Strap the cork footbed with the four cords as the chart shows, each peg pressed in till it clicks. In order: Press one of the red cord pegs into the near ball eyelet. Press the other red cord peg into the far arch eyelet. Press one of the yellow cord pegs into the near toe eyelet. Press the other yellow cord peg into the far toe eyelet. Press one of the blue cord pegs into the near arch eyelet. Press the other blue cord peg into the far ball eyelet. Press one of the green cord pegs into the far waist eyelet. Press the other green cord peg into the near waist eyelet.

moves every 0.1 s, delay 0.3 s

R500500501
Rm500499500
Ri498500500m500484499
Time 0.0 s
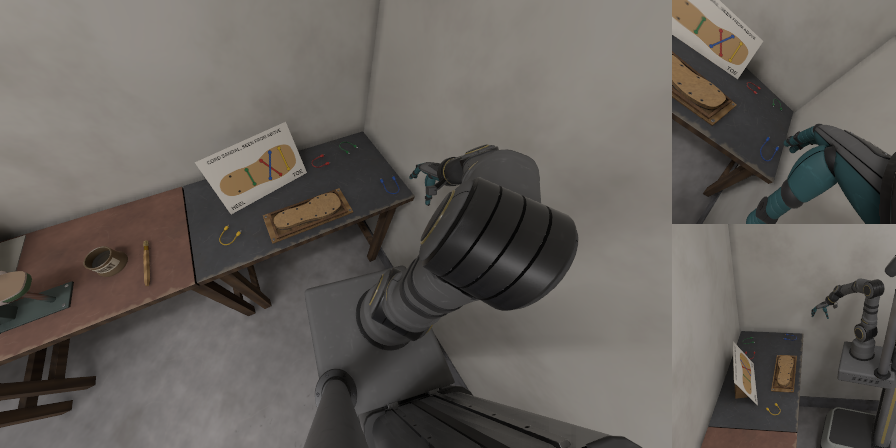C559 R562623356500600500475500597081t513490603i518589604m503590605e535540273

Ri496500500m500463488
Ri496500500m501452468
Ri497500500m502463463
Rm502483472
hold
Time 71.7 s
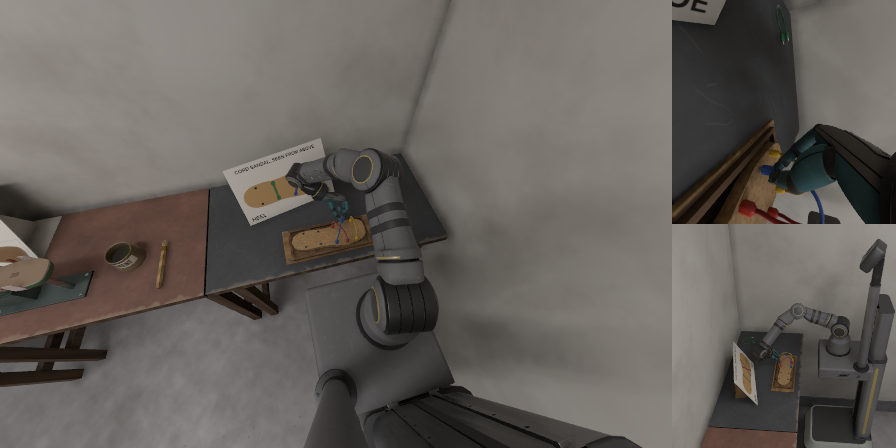C559 R507668359524580444594495534000t512532605i514546606m505537557e523585335

hold
hold
R500501500
R501498500t502503498i501495498m500500501
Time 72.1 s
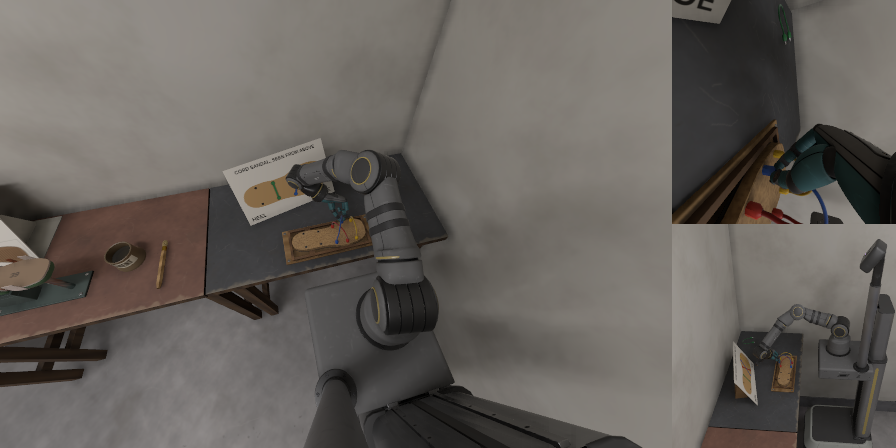C559 R507670359524580445594495534000t511533604i513546606m505537557e523587336

R501497500t502495500i500504500m500500502
R500495502t502489500i499511499m500501503
R498487507t501488500i499512499m500500502
R498480514501500501500i499509500m500500502
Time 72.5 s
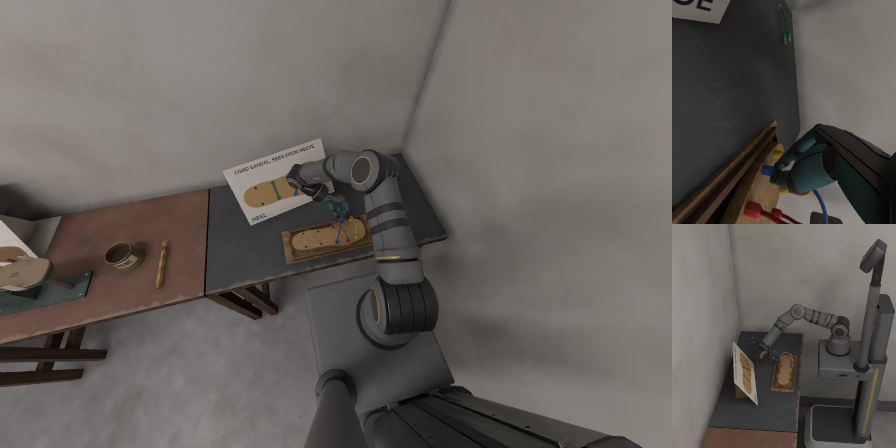C559 R507669359524580444594495534000t511532604i514546606m505537558e523586335

R506479525507498503500t500496500
R518482534513496505500m500500501
R529488540517494507500m500500501
R535494541519493508500
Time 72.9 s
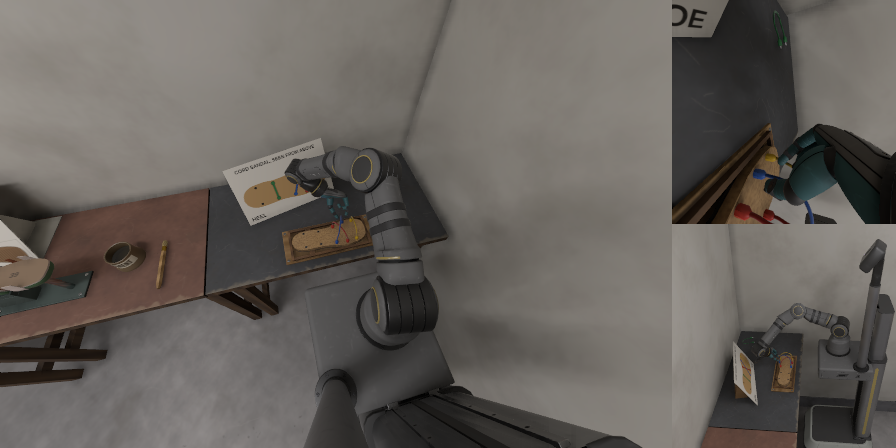C559 R507665362523580445594496534014t512521604i513558605m505537561e523585335

R537498540519493509500
R538500539519493509500
R539501539519494510500
R539501539519494510500
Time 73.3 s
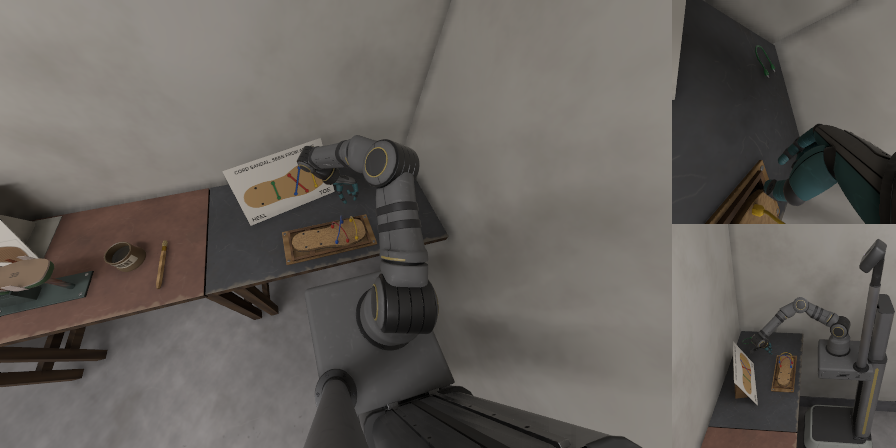C559 R516661376519591464592496540015t513521604i513558605m505537562e529578333

R539501539519494511500
R540501539518493511500
R540502539518493511500
R540503539518493511500
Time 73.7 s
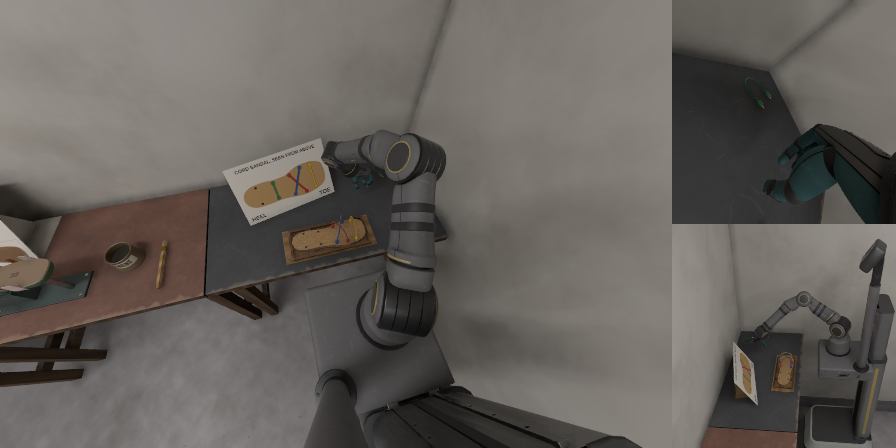C559 R529662391509599487589498546015t513521604i513558605m505537562e539573330

R539505539518494512500
R538508539518494512500e527512498
R533514535516494511500
R526518529514494510500
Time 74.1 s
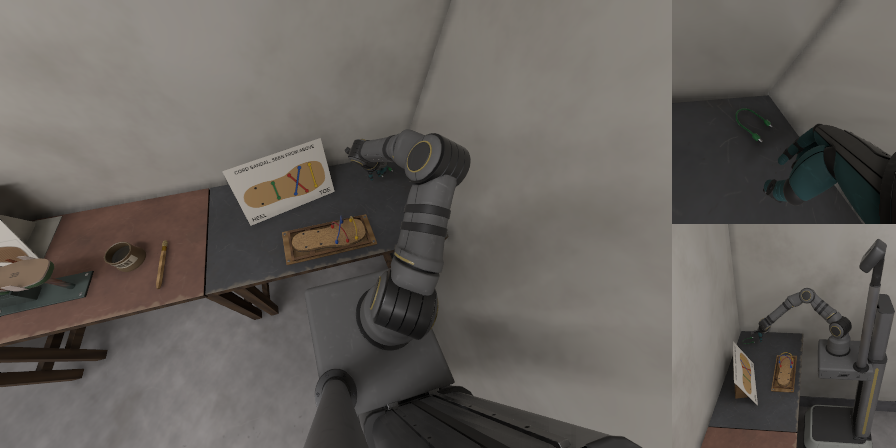C559 R542663406496600508585499553015t513521604i513558605m505537562e548571328

R516515518509496507500
hold
hold
hold
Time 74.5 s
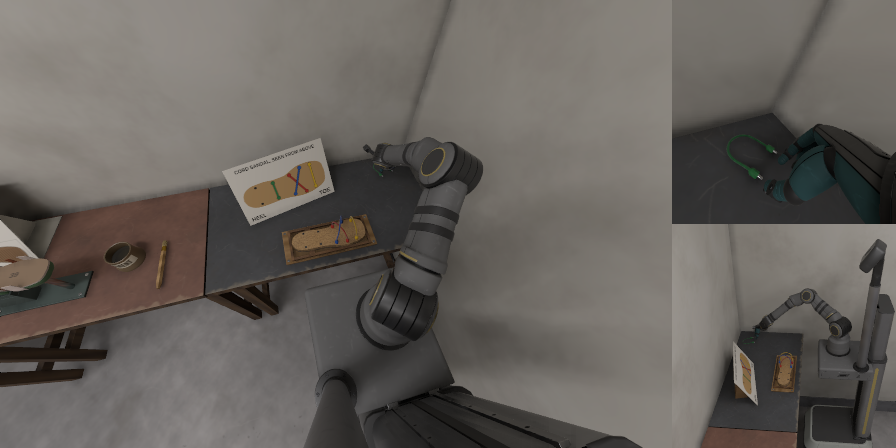C559 R552667418482595524581500558015t513521604i513558605m505537562e556576328

hold
R498509503501502500500
R495518507501504500500
R494523509501505500500
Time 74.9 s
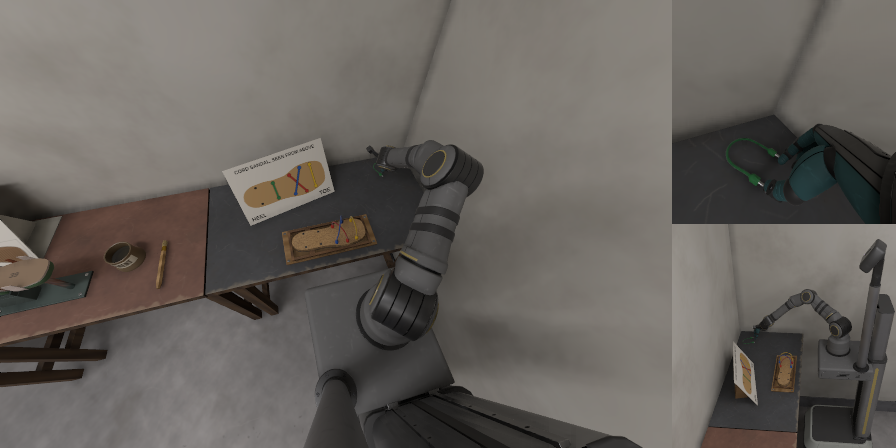C559 R553669420480594527581501559015t513521604i513558605m505537562e558578328

R494523508501505500500
R495518506
R497514504
R498508502
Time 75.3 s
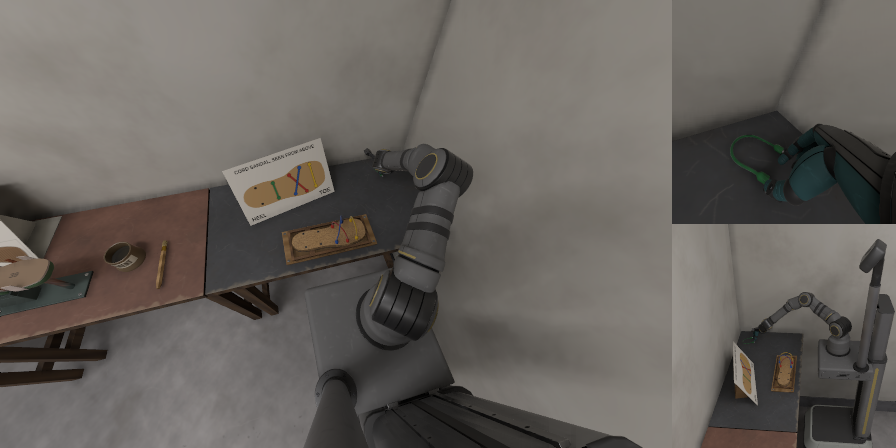C559 R552675422481594528583500556015t513521604i513558605m505537562e556583331

hold
hold
R500500500
hold
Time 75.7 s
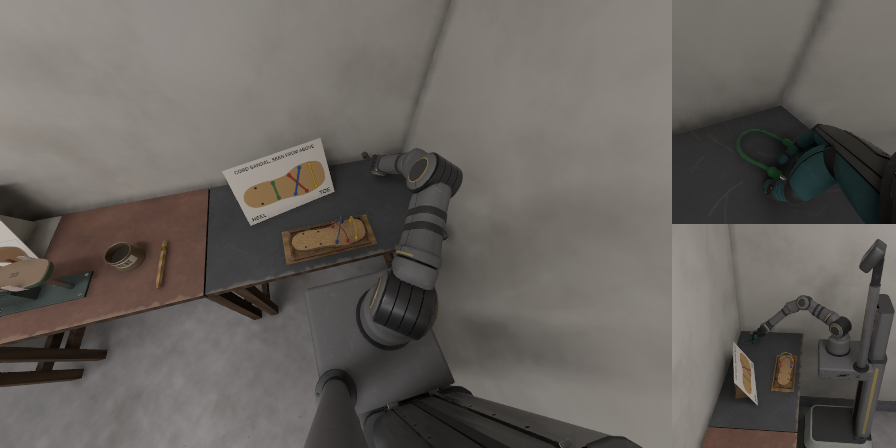C559 R551679423481594529584500554015t513521604i513558605m505537562e554588333

Rt500503500i500496500
Rt500505500i500494500
R500499500
Rt500504500i501494500
Rt500504500i501494500
Rt500504500i501494500
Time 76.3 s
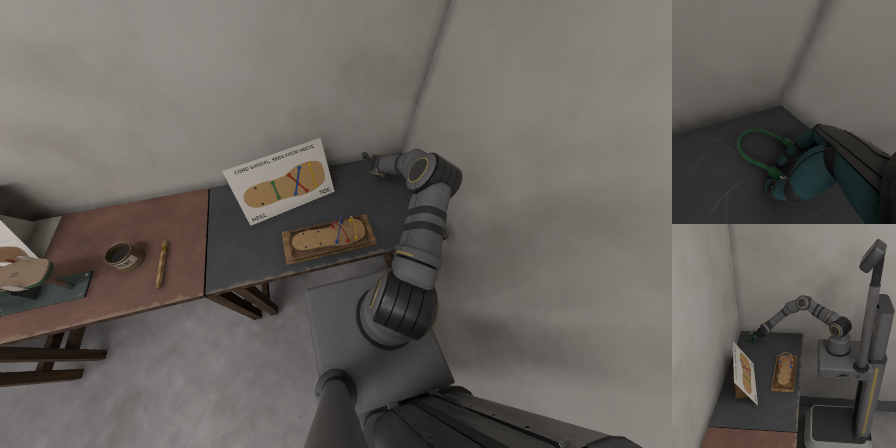C559 R551679423481594529584500554011t513523604i513556606m505537562e554588333

Rt500504500i501494500
Rt500501500i500497499
Rt500504498i500494497m500499499
Rt501505498i501494497m500500497
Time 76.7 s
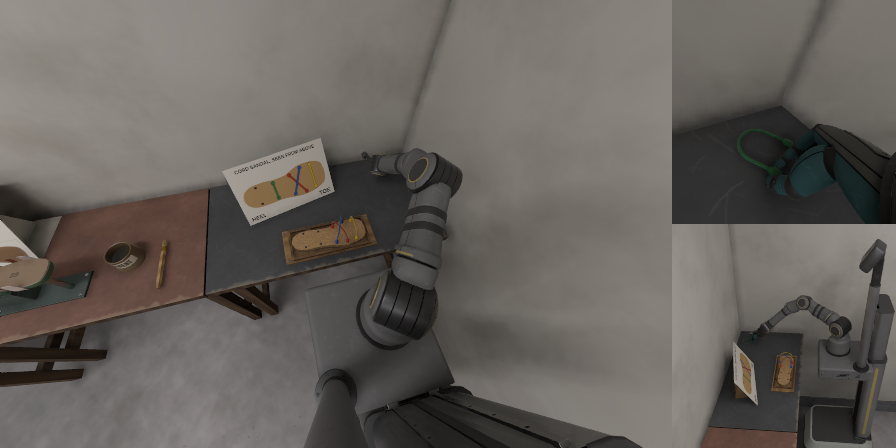C559 R551679423481594529584500554004t513527604i513549606m505537562e554588333

Rt500508498i501494498
R499497496500497500500m500500497
R498495491501493500500m500500497
R497495484501487500500t501506498
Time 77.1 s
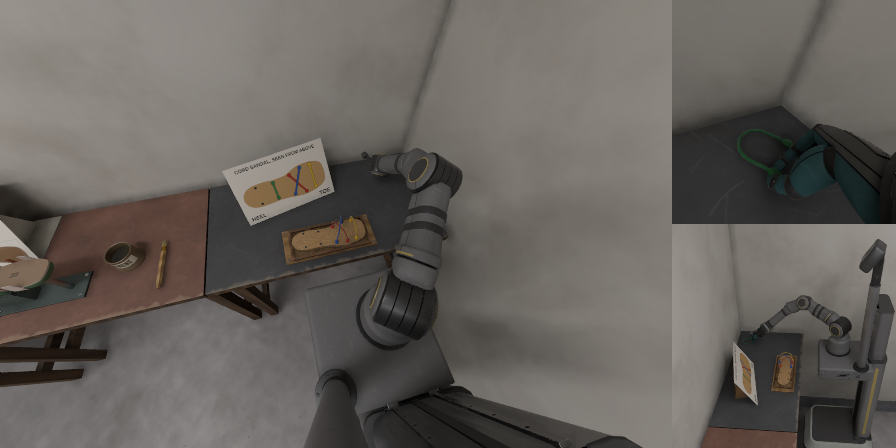C559 R551679423481594529584500554002t513527604i514547605m505537561e554588333

R495497479500482500500
R494499476500479500500
R493500475499478500500
R493500474499478500500
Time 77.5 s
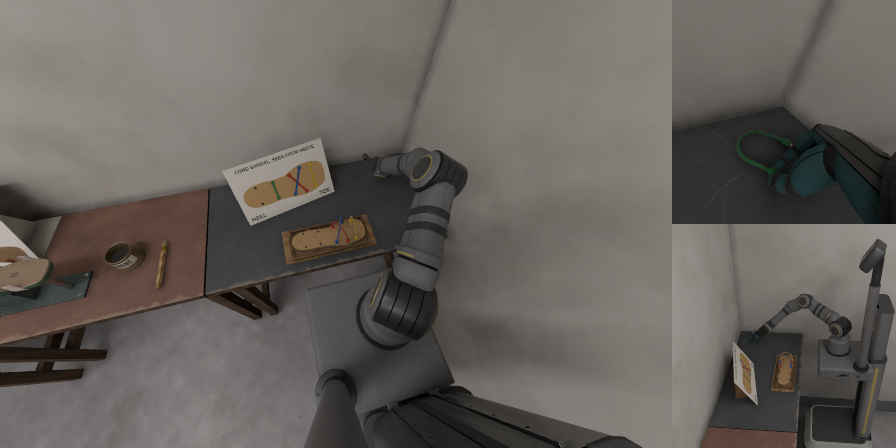C559 R550678421480594529580499560002t512528604i513548605m505537557e555584332

R493501474499478500500
R493500474500478500500
R493500475500478501500
R494500476500479501500
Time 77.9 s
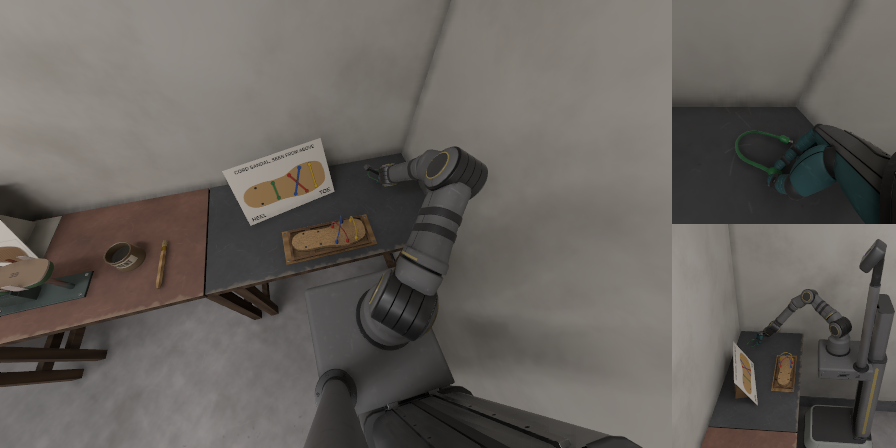C559 R548678412473594522562499579002t513528604i513548605m505537557e560578327

R494501477500480500500
R495503482500484500500
R496505488500489500500
R498504494
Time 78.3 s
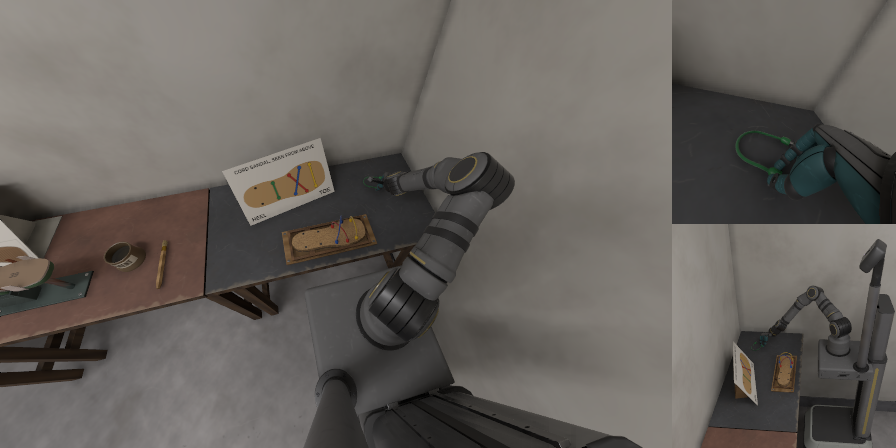C559 R545678403468594514539499592002t513528604i513548605m505537557e569577321

hold
hold
hold
R500500500t501504499i501495499m500500499
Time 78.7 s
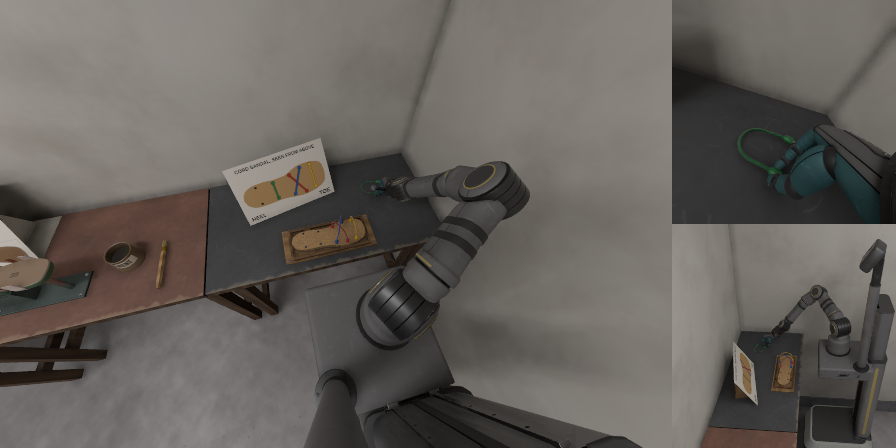C559 R543679397467594509524499597002t513528604i513548605m505537557e574579317

R500499501501500500500t500501500i500498500
R500498501t500499500i500501500m500500501
R500498500500500499500t500499500m500500501
R498499500498500493500t500498500i500502500
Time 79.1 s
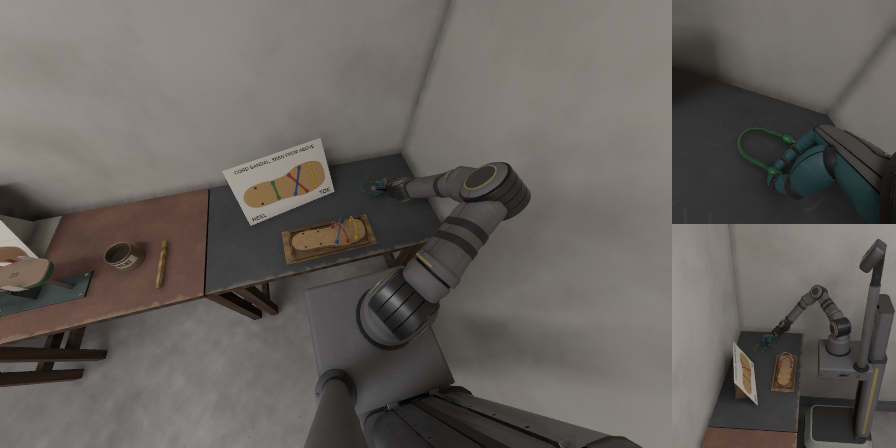C559 R544679397467594509524499597002t513528604i513548606m505537557e575579317

R497501500496501486500t500498500i500503500e464480517
R496501501495501480500t500495500i499507500
R496499502494500478500t500496500m500499503
R496498502494500478500
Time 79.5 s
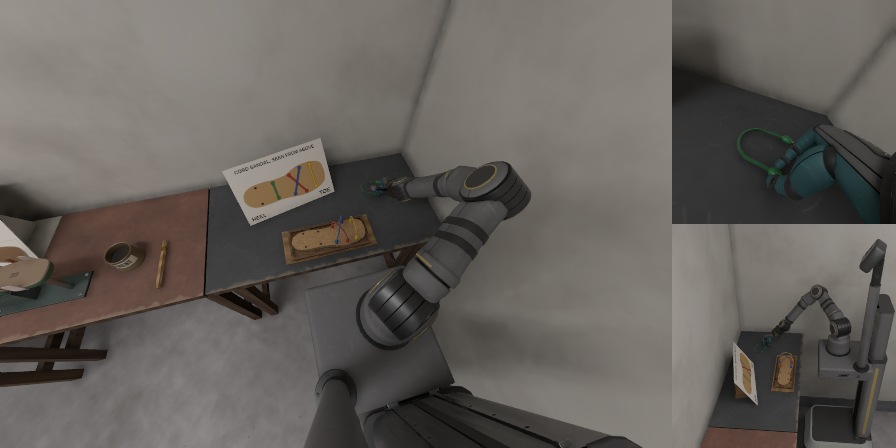C559 R543679397469595509524498597005t513526604i513549606m505537557e573578318

R496498502494500478500m500499503e436487514
R496498502494501478500m500500502e441494511
R496498502494501477500t500501500m500500502
R495499502494501477500t500501500
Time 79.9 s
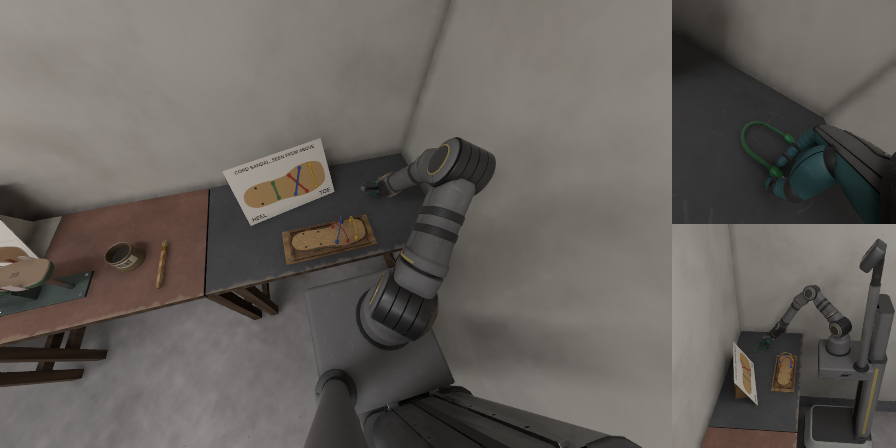C559 R543679397493600503524499597010t513523604i513555606m505536559e554570325

R495500501494500478500
R495501501494500478500
R495501501494500478500
R495502501494500478500
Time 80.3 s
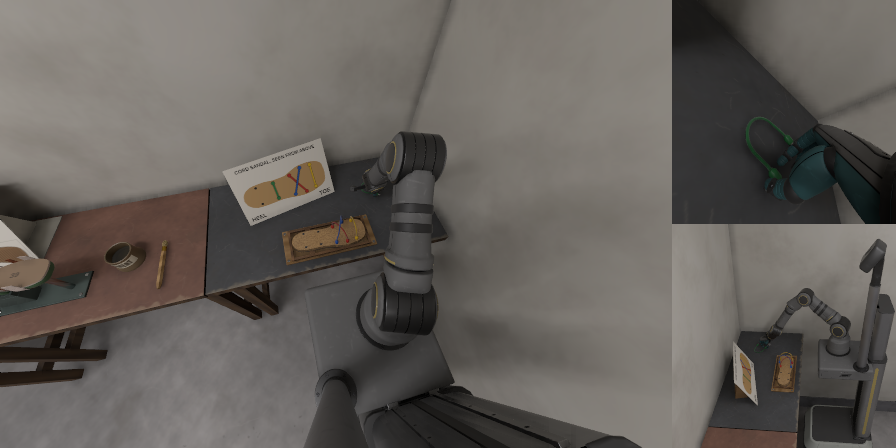C559 R543679398519598497524499597011t513522604i513556606m505536562e536569328

R496502500494500478500
R496503501494500478500
R496503501494501478500
R496504501495501481500
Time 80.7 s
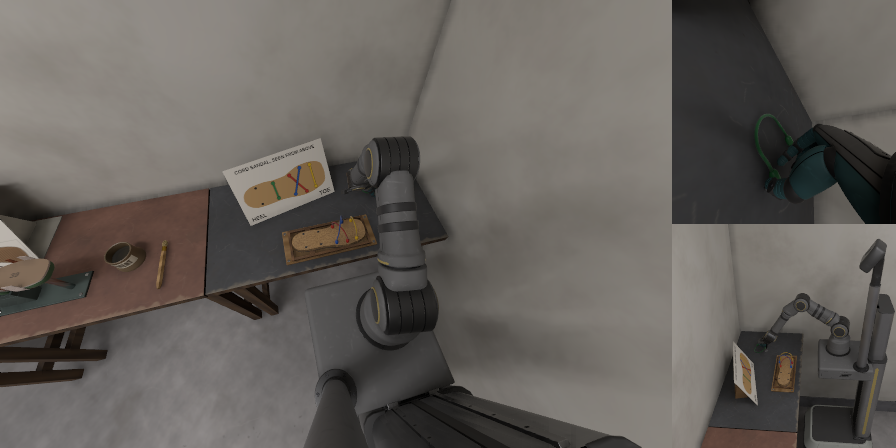C559 R542679398544589490524499597011t513523604i513556606m505536562e527574330

R496504500496500484500
R498503500497500490500
R499502500t500499500
hold
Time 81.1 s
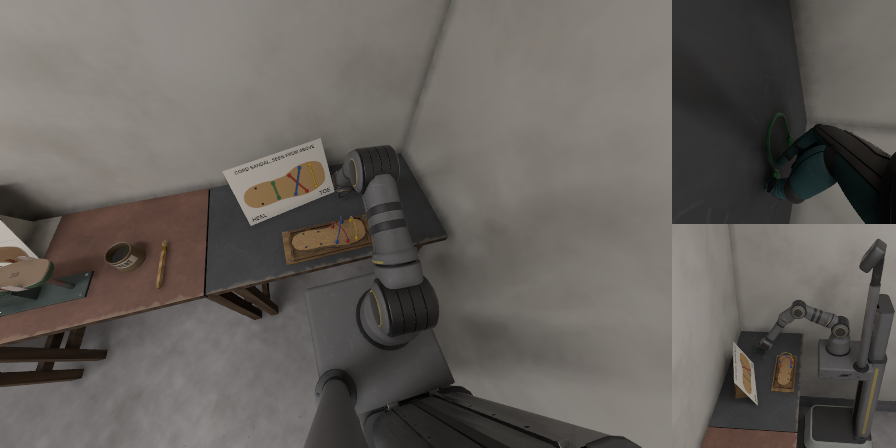C559 R541680398565574484524499597011t513523604i513556606m505536562e521582333

hold
Rt501502500i501495499
R500501500500500500500t501504500i501493499
R500502500
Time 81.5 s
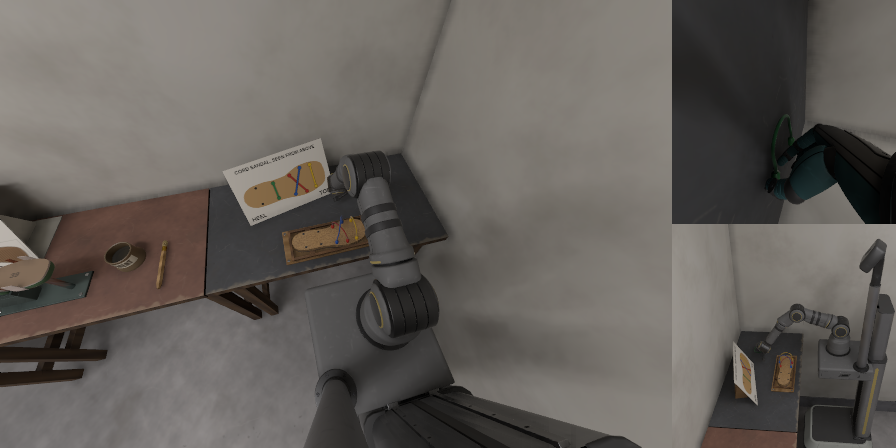C559 R540680398572567482524500597011t512523604i512556606m506536562e518585334

Rt501504500i501495500
Rt501504500i501495500
Rt501504500i501494500
Rt500504500i501493499
Rt500504500i501492499
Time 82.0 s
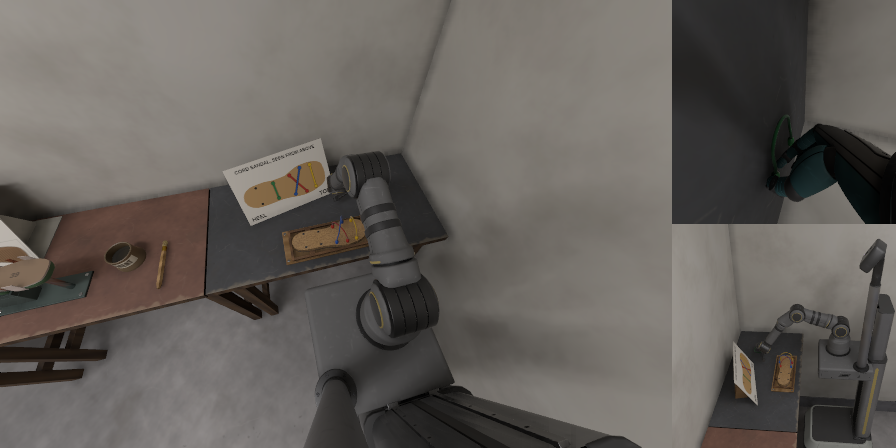C559 R540680398572567482524499597006t512526604i513552606m505536562e518586334

Rt500504500i501491499
Rt500504500
Rt500504500
Rt500501500
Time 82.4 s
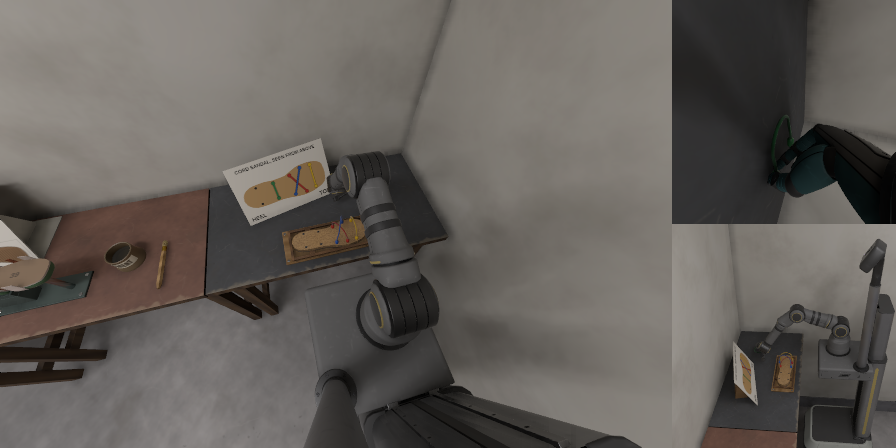C559 R540680398572567482524499597000t513530604i513550607m505536562e518586334

Rt501507498i502487496
Ri502486496m500500498
Rt501507498
Rm500500498
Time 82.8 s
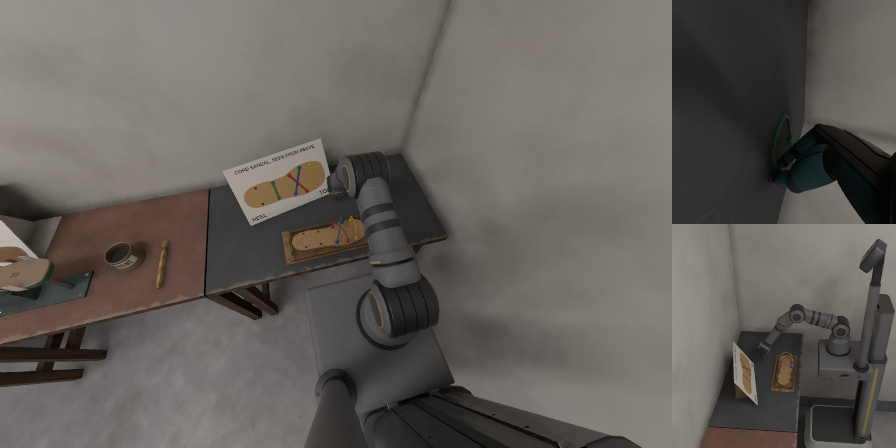C559 R540680398572567482524499597000t512532605i513548607m505536562e518586334

Rt501508497m500500498
hold
hold
R500492500501496503500
R500482500502492505500
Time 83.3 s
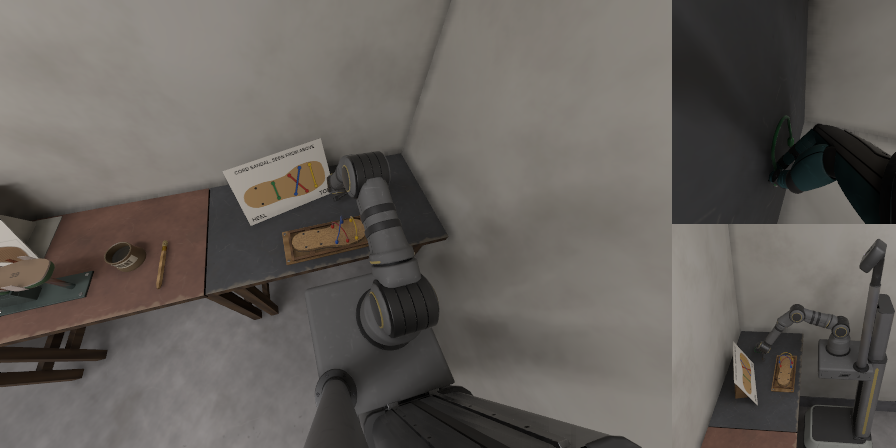C559 R540680398572567482524499597000t512532605i514545606m506536559e518586334

R501471500502487508500
R502468499502483510500m500501499
R502467498501481512500m500500498
R502468497500481512500m500500498
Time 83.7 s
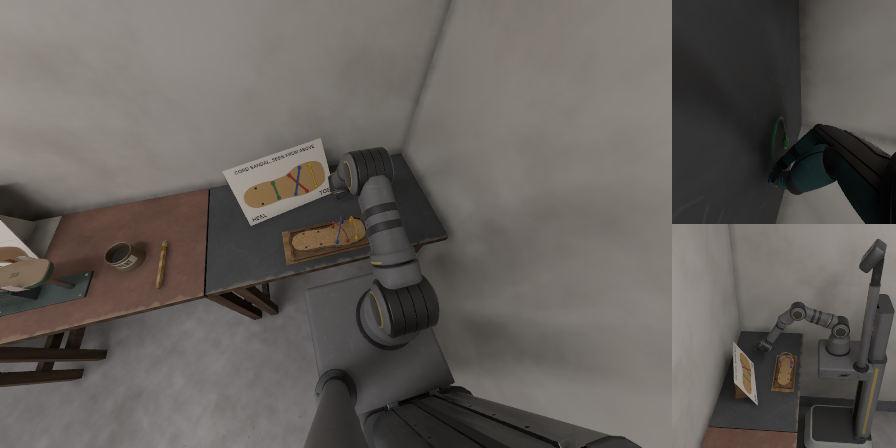C559 R540677398571569487519499598000t513532605i514544606m506536559e519582333

R502468497499480512500
R502468498499480512500
R502467498498480512500
R501468498497481512500m500500501
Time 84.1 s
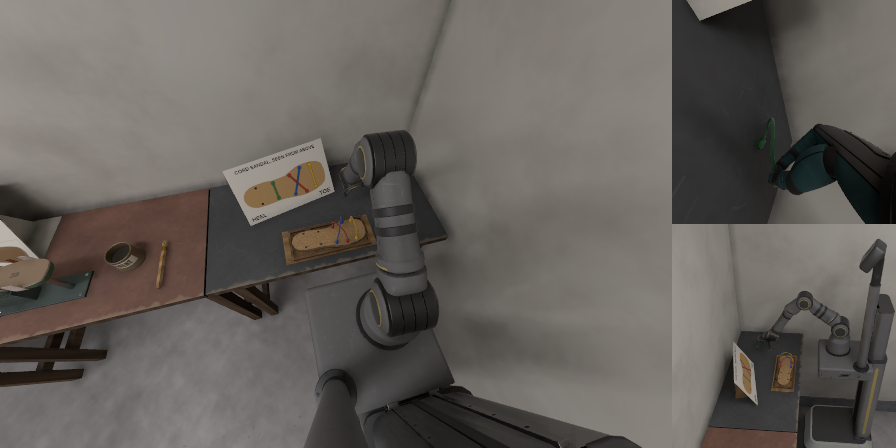C559 R540666398562578504496499600000t513532605i514543605m506536557e524566325

R498469495496481512500
R495471493496480512500
R491474488495480512500
R487478486494480511500
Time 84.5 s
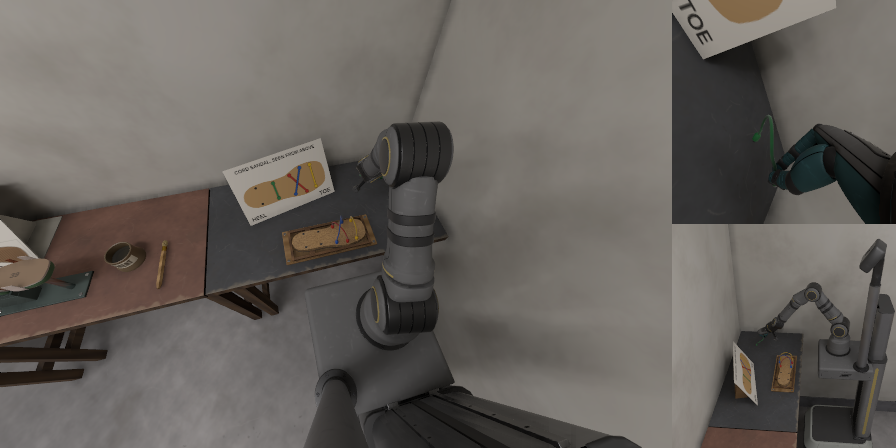C559 R540654398548587515472499596000t513532605i514543605m506536557e531555315

R484483484494480510500
R481487483494480510500
R480490482493480510500
R478493482492480510500
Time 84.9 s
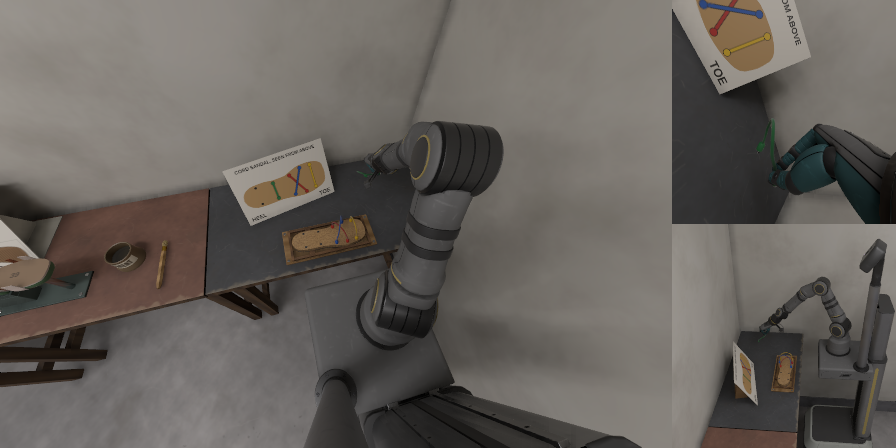C559 R536646394531593519450499586000t512532605i514543605m506536557e540549306

R478495482491480510500
R478497482491480509500e506502501
R478499482491480509500e503503504
R477500482490480508500e503505507
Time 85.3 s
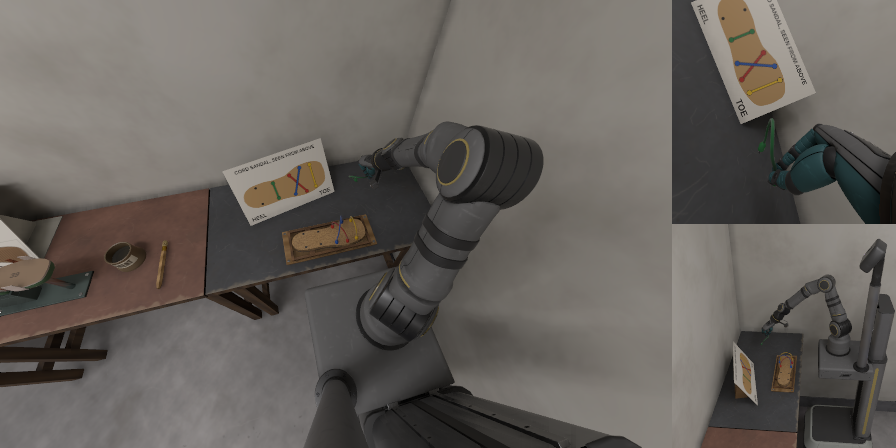C559 R528643387516597516430500572000t512531605i514543605m506536557e548548302

R477500482489480507500
R477500482489480506500
R477500482489480506500
R477500482489480505500
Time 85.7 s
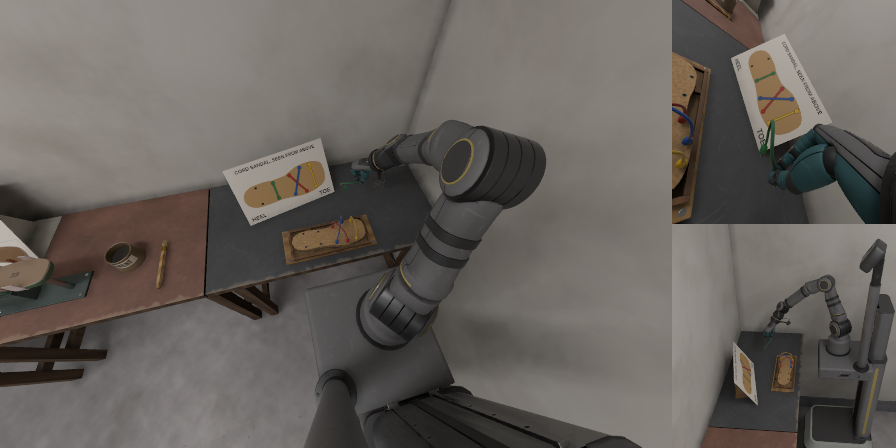C559 R520643379504600507415500553000t513531605i514543605m506536557e550549302

R477500482488480504500m500500499
R477500482488481503500
R477500482488481502500m500501498
R476500481488480502500
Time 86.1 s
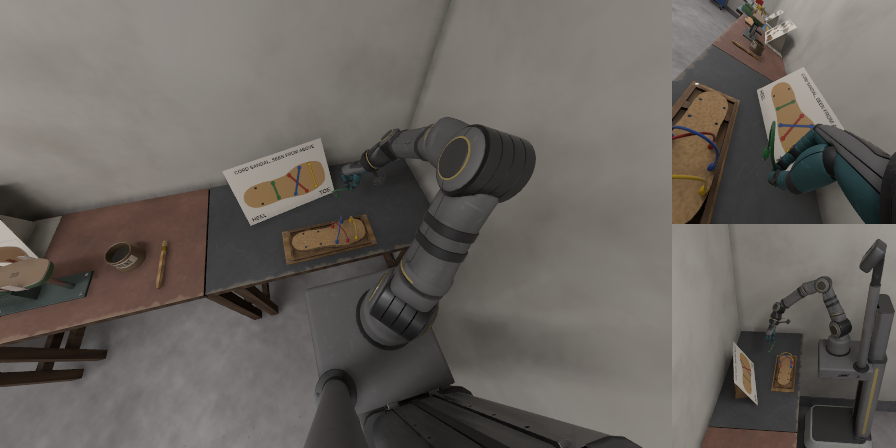C559 R512642372498600494405500530000t513531605i514542605m506536557e550551306

R476500481488480501500
R476501482488480500500
R476502482488480499500
R475502482487480499500
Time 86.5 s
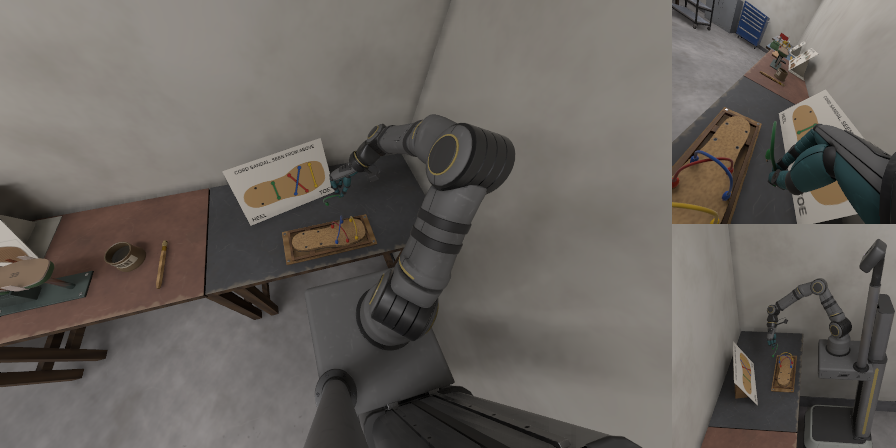C559 R503642365499598479400500507000t513531605i514542605m506537556e549555312

R475502481487481498500
R475503481488481498500
R476506481488481497500
R477509482489480496500
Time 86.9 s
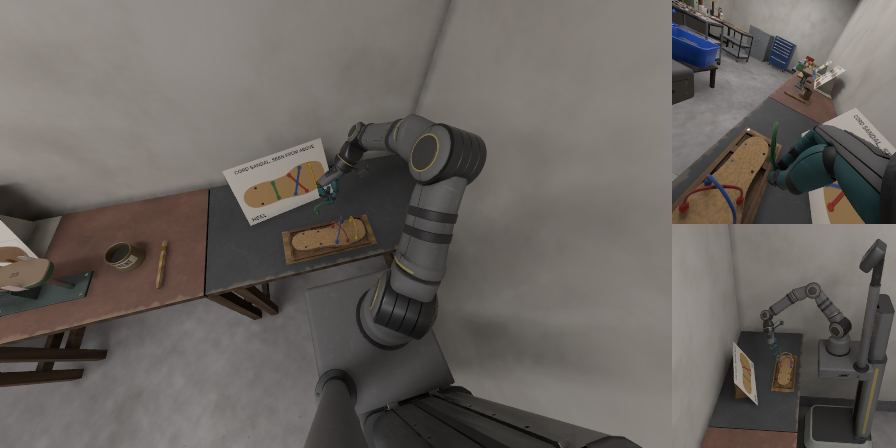C559 R495643358507593465402500482000t513531605i514542605m506537555e545560319

R481516486489480495500
R486522491489480494500
R492528496489480494500
R496531499490481493500
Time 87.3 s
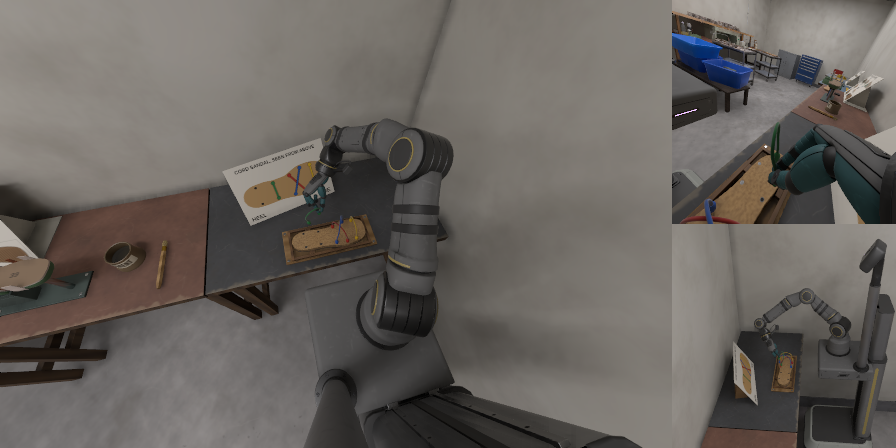C559 R487645351520587455409500459000t513531605i514542605m506537555e538567326

R498533500492483494500
R499533500494485494500m500500501
R500530500496490496500
R500525500m500499502
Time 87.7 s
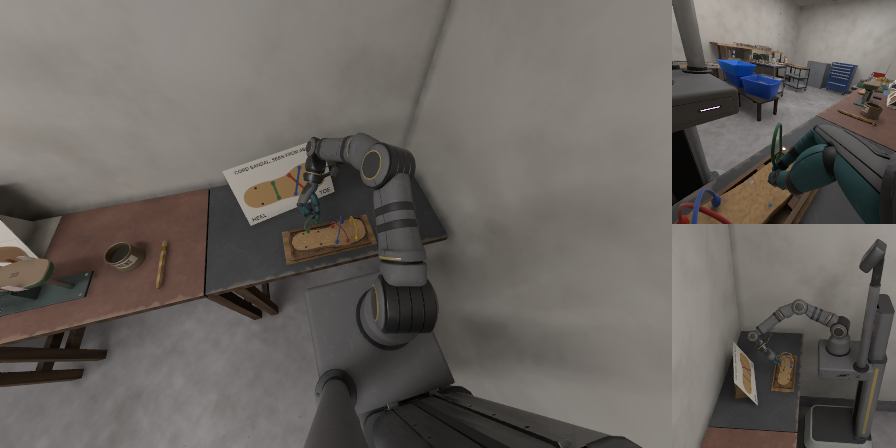C559 R485655349538579451421500439000t513531605i514542605m506537555e528581334

R500516500
R501507500
Rm500500499
hold
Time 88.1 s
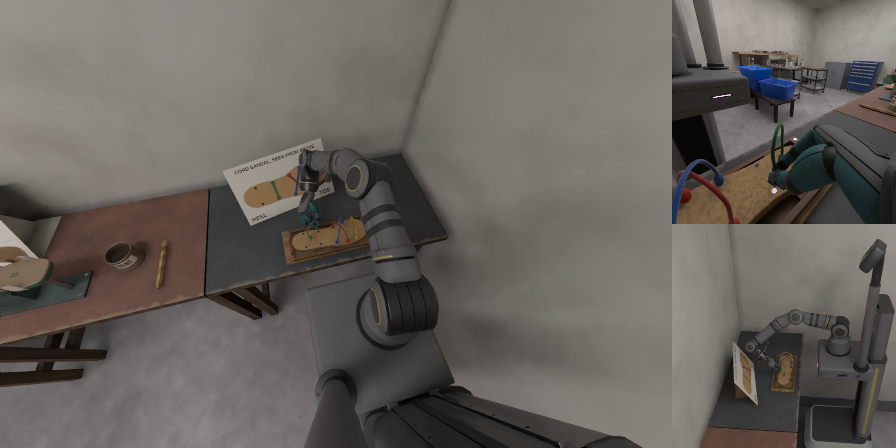C559 R485665349547574452428500430000t513531605i514542605m506537557e521593336

Rm500501498
hold
R501501500
R501502499
R501503499
R500503500
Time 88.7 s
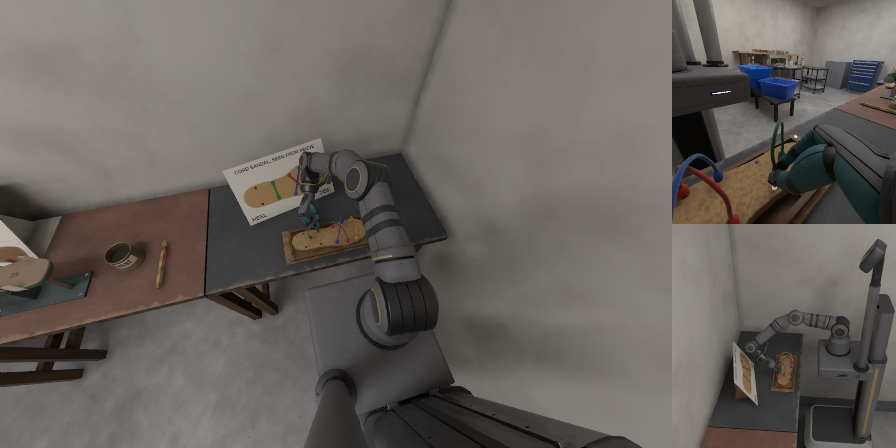C559 R485666349547574452428500430000t513531605i514542605m506537556e520594337

R500504500
R500504500
R501505499
R501505500
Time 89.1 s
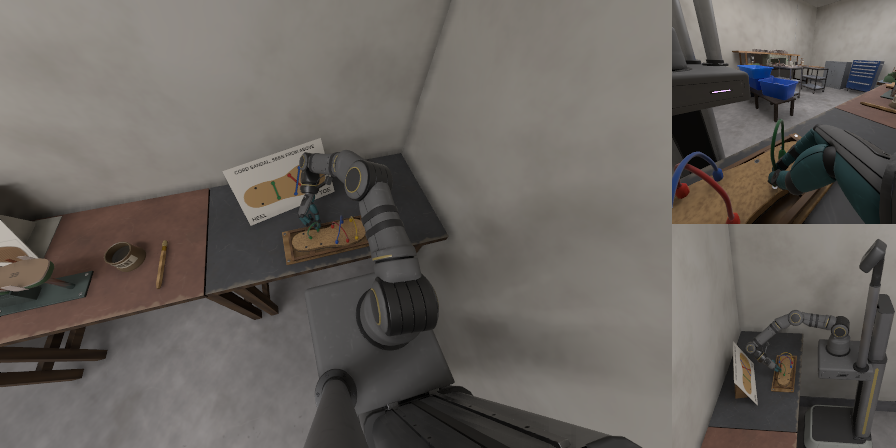C559 R485667349547574452428500430000t513531605i514542605m506537555e520595337

R501507500m500500501
R501508500
R501508500
R501509500m500499501
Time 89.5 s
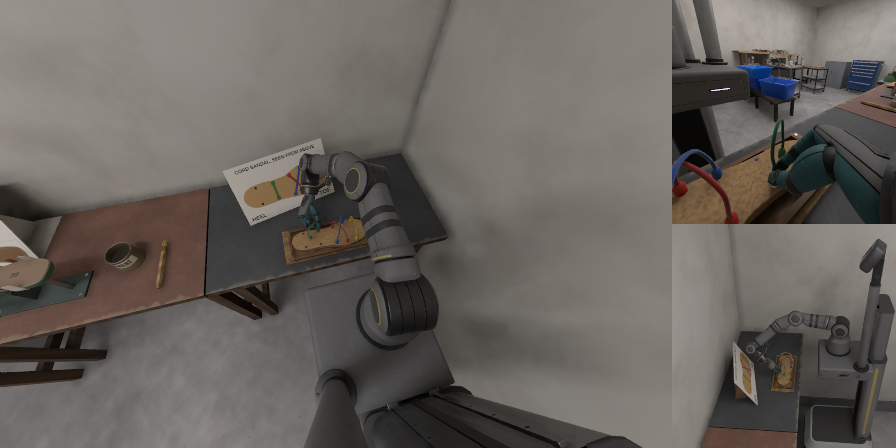C559 R485668349547574452428500430000t513531605i514542605m506537555e520596337

Rm500499501
R501505500
Rm500500501
hold
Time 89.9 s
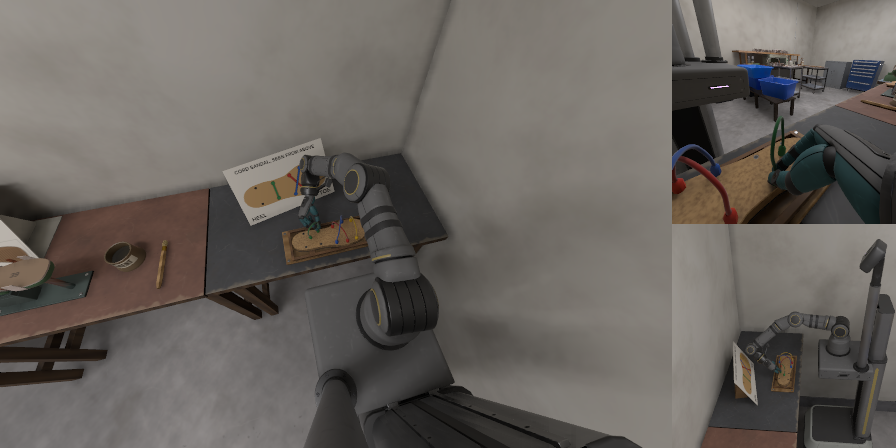C559 R485669349547574452428500430000t513531605i514542605m506537556e520597337

hold
R501501500t500508498i501494498m500500501
R500498500t500502499i500502500m500500502
R500497500t500495500i499511501m500500504
R499495501t500492500i499513500m500500504
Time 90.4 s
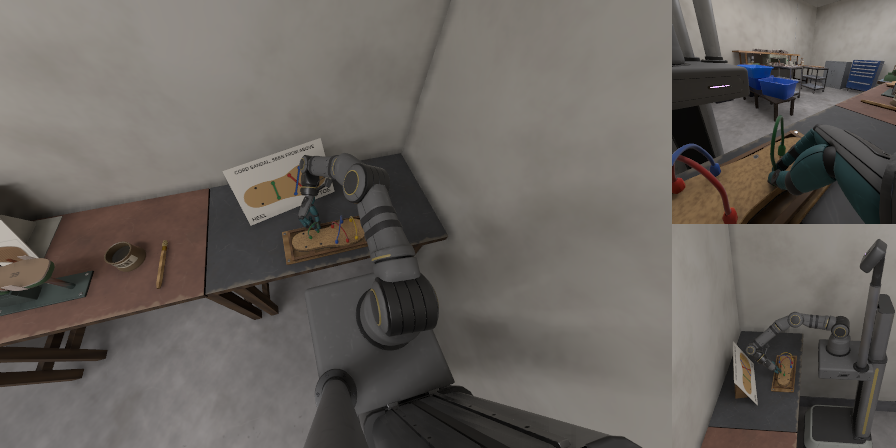C559 R485669349547574452428500430000t513531605i514542605m505537558e519597337

R497489504502500502500t500493499i498514499
R493483508505499504500t500495500i499509498
R491478510510499507500t500498500i499504499
R490474510515498510500
